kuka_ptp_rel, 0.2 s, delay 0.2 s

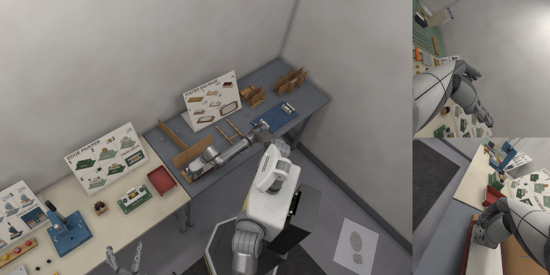R joints 16 47 -51 127 28 -60 20, 474 -151 44, 1 -2 -100, 68 73 -1, 24, tips 15 30 134, 26 70 135, 7 70 135, -11 46 61. L joints -20 56 29 134 64 -18 103, 508 452 488, 57 -81 17, -82 -57 2, 104, tips 9 10 133, 25 -112 135, 7 -113 135, -11 -113 131. Torso joints 807. Base. Camera 146 596 1735, 19 -51 -84, -91 -41 4

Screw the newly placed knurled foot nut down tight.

R: PTP_REL {A1 10.76, A2 -0.73, A3 -4.49, A4 -7.02, A5 25.76, A6 -6.10, A7 -33.25}
R: GRIP(24.7)
R: SET_index({index_x 0.0, index_y 1.3, index_z -0.1})
R: SET_ring({ring_x 0.1, ring_y -0.1, ring_z 2.8})
